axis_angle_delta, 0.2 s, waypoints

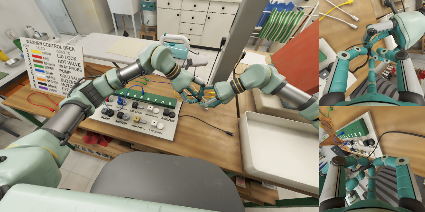R 503 -129 954, 0 71 -71, -86 -35 -35, 11, tips 0 -15 132, 10 6 132, -12 6 132. L 503 -109 1000, -1 -70 -71, 0 -71 70, 26, tips 0 21 146, 18 -10 146, -18 -11 145. Base. Camera 103 7 1408, 62 7 -78, 12 -99 0

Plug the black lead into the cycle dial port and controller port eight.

right position: 0.0 0.0 0.0; gripper: 0.0; thumb: 0.0 0.5 -0.3; index: -0.2 -0.2 -0.1; middle: 0.4 -0.6 -0.4
left position: 0.0 -0.2 -1.6; rotation: 0.73 0.61 -0.31 0.1; gripper: 0.4; thumb: 0.0 -0.7 -0.2; index: -0.8 0.5 -0.3; middle: 0.7 0.5 -0.3
